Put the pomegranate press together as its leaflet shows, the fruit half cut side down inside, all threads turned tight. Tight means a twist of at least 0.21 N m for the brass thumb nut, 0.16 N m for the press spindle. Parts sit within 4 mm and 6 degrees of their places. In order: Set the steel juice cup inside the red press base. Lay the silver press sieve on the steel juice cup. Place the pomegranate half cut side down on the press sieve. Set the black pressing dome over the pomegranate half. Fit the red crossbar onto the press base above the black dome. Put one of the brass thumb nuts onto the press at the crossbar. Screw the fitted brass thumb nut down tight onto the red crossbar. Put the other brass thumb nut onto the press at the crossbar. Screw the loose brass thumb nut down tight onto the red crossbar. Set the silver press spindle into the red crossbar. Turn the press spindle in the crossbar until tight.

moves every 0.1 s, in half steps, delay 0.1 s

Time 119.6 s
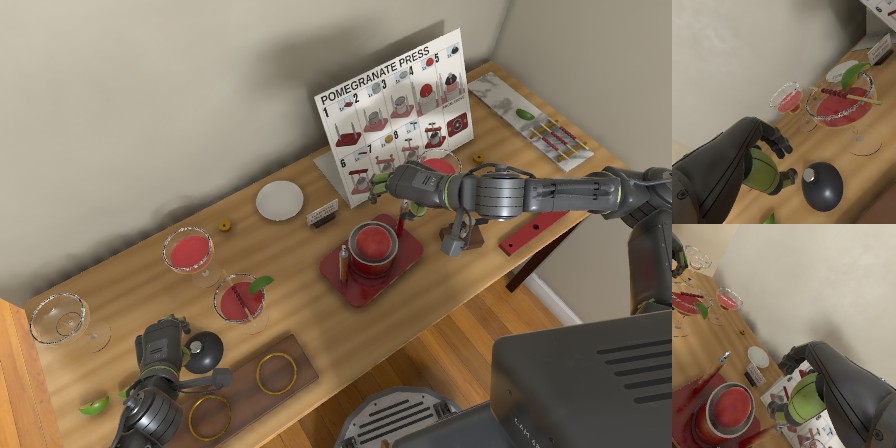C560 R519664358478595523419470549050t515514624i524579626m506580625r490540566l479539560e623643346 L418694300492597524531526409019t515472625i524437626m506437625r490460566l478461560e424622196

R598490520503510495500 L531412516502512500500t500495500i500506500m500505500e509476495
R604500522503508493500 L546430526500512500500t500495500i500506500m500505500
R606502521503508493500 L564450537500510500500t500495500i500506500m500505500
R604504522503510495500 L577468546500510500500t500495500i500506500m500505500
R602512522501510496500 L586476550500508500500t500495500m500504500
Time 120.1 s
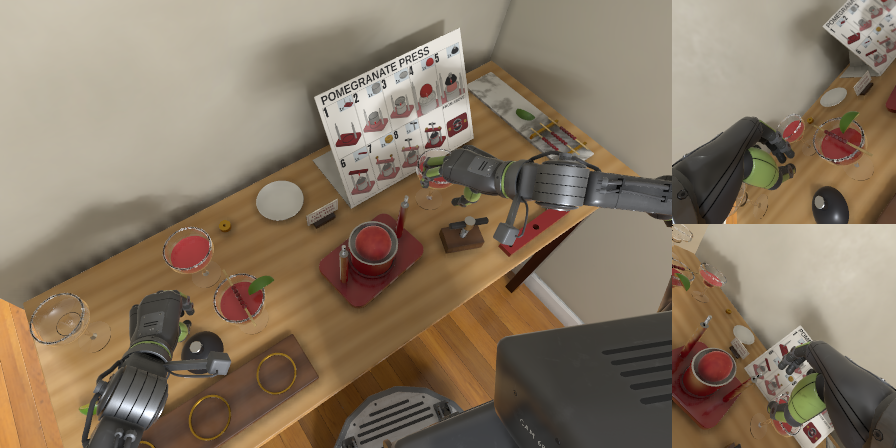C560 R545661363486595527422472556049t515515624i524579626m506579625r490540566l479539560e645639334 L428673305495597525520526406004t515465625i524446626m506445625r490460566l478461560e424618196

R598520522499510494500 L590478554500508498500t500495500m500503500
R590536522497510492500 L592478554502508498500t500498499i500502499m500501499
R584552520495510493500 L592480554502510500500t500494498i499503499m500503499r500500499l501500499
R579566517493512493500 L592480554500510500500t501490496i499505498m500505498r500500497l501500497
R575572518491512493500 L590480554498510500500
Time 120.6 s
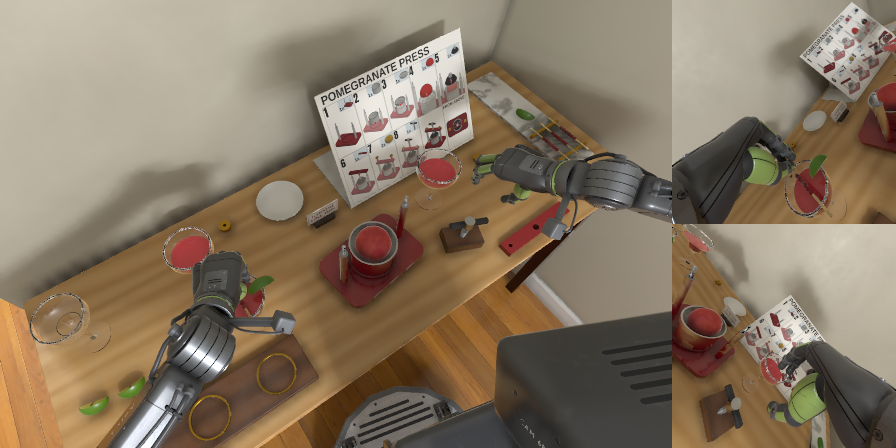C560 R570669369493596527426477564049t515515624i524579626m506579625r490540566l479539560e662635315 L452667320497596526512526404000t515460624i524450626m506449625r490460566l479461560e415636219

R573576518491512493500 L590480554500512500500t500496499i499502499m500502499r500500497l501500497e509548638
R573576516491512493500 L592480554500514500500r500500497l500500497e519530631
R573576516491512491500 L592480552500516500500
R573574516491512491500 L592478552500518500500t500496499r500499498l500499499
R571576516491510493500 L590480552500518500500
